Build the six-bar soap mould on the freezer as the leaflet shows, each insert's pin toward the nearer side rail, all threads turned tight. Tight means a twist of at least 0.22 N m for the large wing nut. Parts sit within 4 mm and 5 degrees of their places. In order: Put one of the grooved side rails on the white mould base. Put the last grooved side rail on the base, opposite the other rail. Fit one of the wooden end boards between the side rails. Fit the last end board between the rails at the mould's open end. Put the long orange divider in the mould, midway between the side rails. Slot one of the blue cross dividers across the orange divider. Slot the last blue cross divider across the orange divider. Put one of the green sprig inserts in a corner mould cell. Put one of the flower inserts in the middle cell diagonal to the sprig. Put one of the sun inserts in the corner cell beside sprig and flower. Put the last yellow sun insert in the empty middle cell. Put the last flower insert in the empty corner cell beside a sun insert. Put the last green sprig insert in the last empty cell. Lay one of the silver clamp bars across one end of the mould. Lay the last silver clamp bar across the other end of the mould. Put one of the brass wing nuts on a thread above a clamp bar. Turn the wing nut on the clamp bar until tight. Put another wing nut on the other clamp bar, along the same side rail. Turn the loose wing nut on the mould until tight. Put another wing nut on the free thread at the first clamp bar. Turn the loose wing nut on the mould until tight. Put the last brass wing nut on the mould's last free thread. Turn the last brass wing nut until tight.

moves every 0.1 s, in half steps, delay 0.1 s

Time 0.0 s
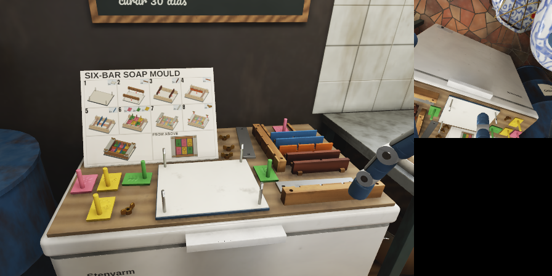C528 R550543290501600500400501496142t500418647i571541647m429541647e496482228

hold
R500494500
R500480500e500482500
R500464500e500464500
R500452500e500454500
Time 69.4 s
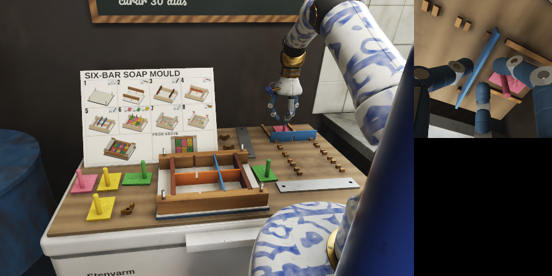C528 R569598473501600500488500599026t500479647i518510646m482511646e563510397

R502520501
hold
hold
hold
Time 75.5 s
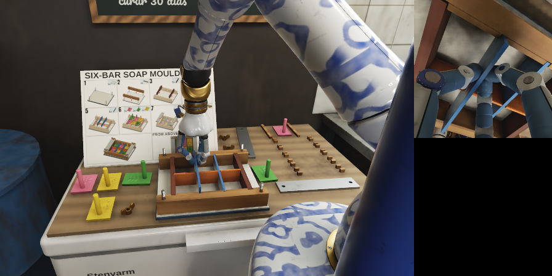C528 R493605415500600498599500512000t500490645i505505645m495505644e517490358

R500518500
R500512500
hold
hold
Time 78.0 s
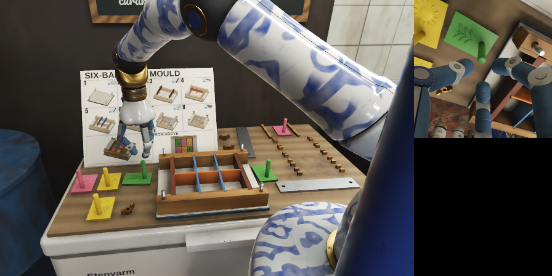C528 R456594413501600501600499504024t500480646i517510647m483510646e503502353

hold
R501508498
R501518498
R498532499502500501500
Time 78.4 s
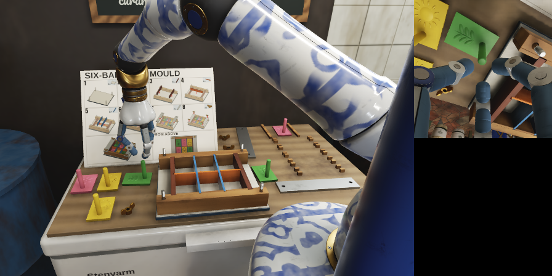C528 R456596413501600501600499504024t500480646i517510647m483510646e503503353

R498540499t500502500i497498499m502499500
R501536498t500504500i495497499m504498500
R503526499i495497500
R500514500t500504500i496498500m504498500
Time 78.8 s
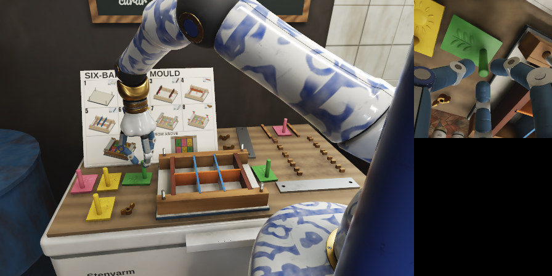C528 R456603413500600502600500505018t500483646i514508646m485509646e501505354

R500504500t500504500i496498500m504498500
Rt500504500i496498500m504498500
Rt500504500m504498500
Rt500507496i490494493m510494494
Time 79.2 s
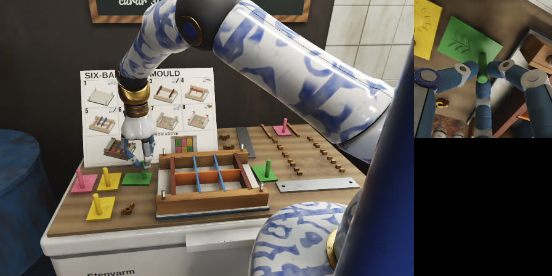C528 R456604413500600502600500504010t500486647i511507647m489507647e501506354

Rt500514492i481488486m518489487
Rt500516490i479487484m520488485
Rt500515491i481489486m518490487
Rt500516490i480488485m519489486
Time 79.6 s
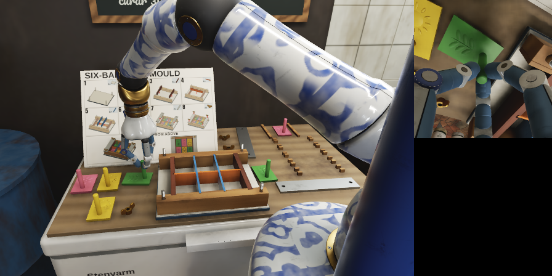C528 R456604413500600502600500504006t500488646i509505645m491505645e501506354

R500494500t500517490i479487484m520488485
R500486500t500518490i478486484
R500478500t500518489i477486482m522487483
R500474500
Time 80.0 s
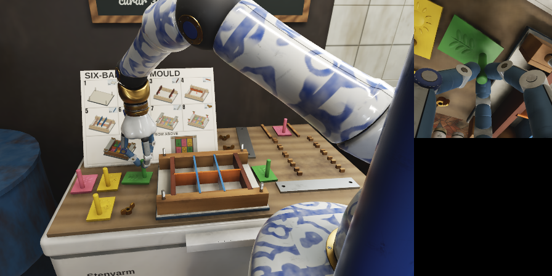C528 R456602413500600502600500504006t500488645i509505645m491505645e502505354

R502468501
R504462500500496500500t500519489i477485482
R509448501500488500500
R514434504500476500500
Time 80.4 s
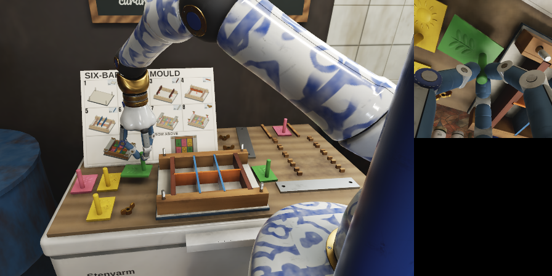C528 R456595413500600502600500507006t500488645i509505645m491505645e504500352

R526434507498456499500
R539444509499438497500
R549460511500422500500t500520488i476484481m523486482
R556474513500410500500t500523485i473482476m526484478
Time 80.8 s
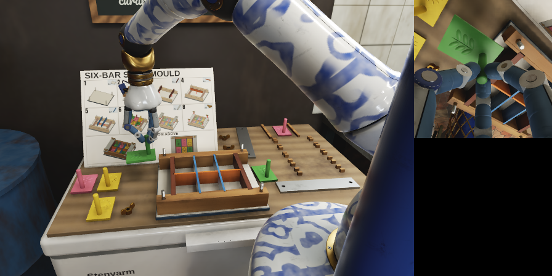C528 R463582414500600502591499542006t500488645i509505645m491505645e512492353

R557480514498406499500t500525483i470481473m529483474
R556484515499404497500t500526482i469480471m530482473
R554488514500406500500
R552494510500412500500t500527481i469480470m530482472
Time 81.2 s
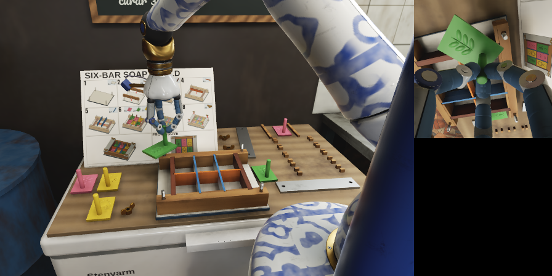C528 R475579417500600502543498590005t500488645i509505645m492505645e522485356

R545508511498426499500
R534524509499442497500
R522538506500460500500
R513542501500478500500
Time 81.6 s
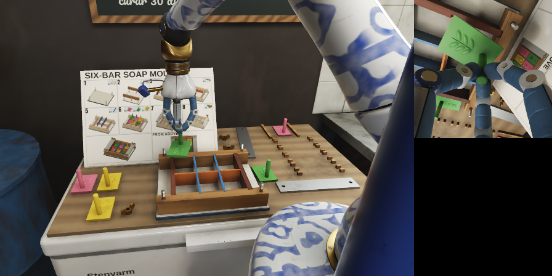C528 R483582419500600501494499600005t500488645i509505645m492505645e527484359

R506532501500490500500t500525483i471481473m528483475
R502520501t500519488i477484481m522486483
R500514500t500519489i477484482m521486484
R500510500
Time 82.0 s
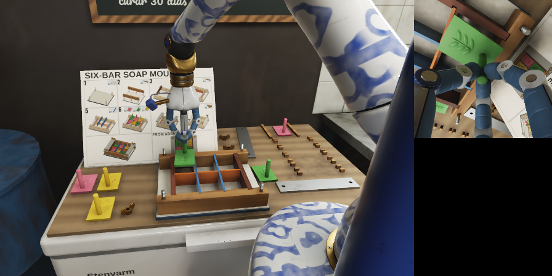C528 R484588419500600501487499599005t500488645i509505645m492505645e526485361

R500506500
hold
hold
hold
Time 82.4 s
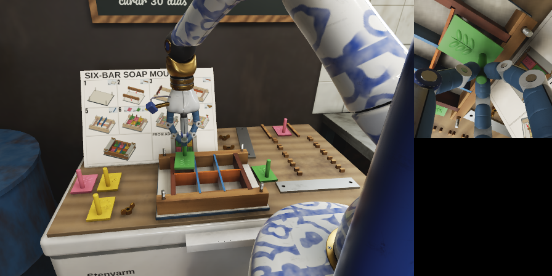C528 R484589419500600501487499599006t500488645i509505645m491505645e526485361

R499502502496490500500
R498506503492482502500
R498508503
R499506502
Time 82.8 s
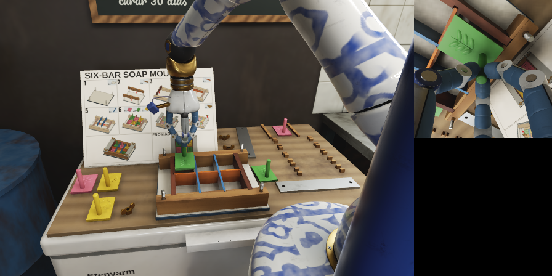C528 R484591420499600498479502598006t500488645i509505645m491505645e526487364

R498508499500498500500
R500512500
R500518500
R501520498
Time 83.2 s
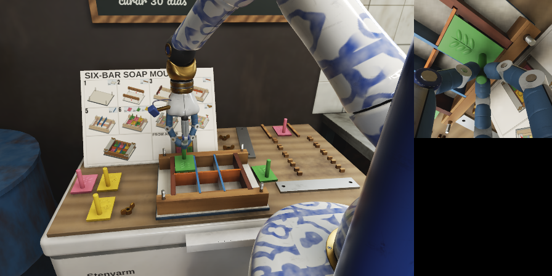C528 R484593419499600497478502598006t500488645i509505645m491505645e525488365

R500524500e487510502
R500526500
R500526500
R500526500
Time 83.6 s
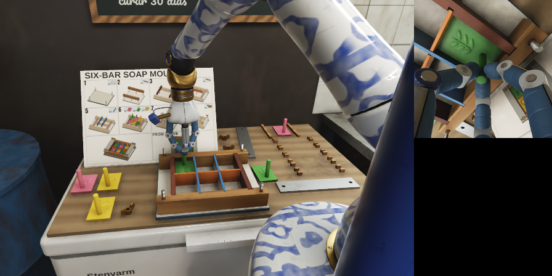C528 R484599419499600497478502598006t500488645i509505645m491505645e523490365

R500520500
R500512500
hold
Rt500520488i478484482m521487485
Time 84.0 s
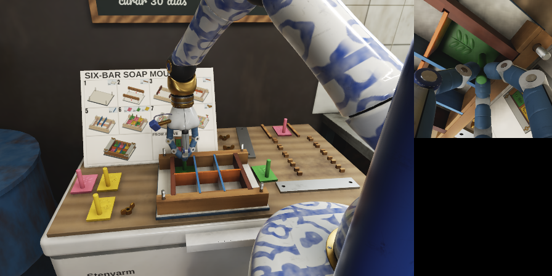C528 R484602419499600498478502598006t500488645i509505645m491505645e522492366

R500500500
hold
Rt500516491i483488487m516490489
Rt500505498i494495497m506496497
R500498500t500499500i501500500m499500500
Rt500499500i501500500m499501500
R500498500t500499499i501501499m499501499
R500490500t500498499i501501499m499501499
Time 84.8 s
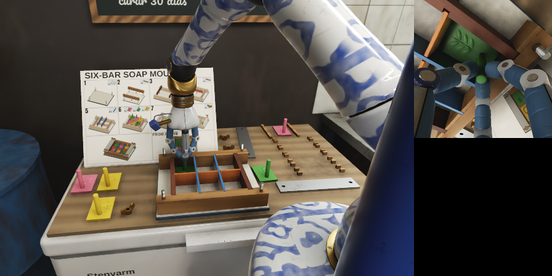C528 R484602419499600498478502598010t500485646i511506646m489506646e522491366

R500478500t500496500i503502500m497502500
R501468498t500497500
R500460500i504502501m496502501
R492458498500504500500t500499501i504502501m496502501
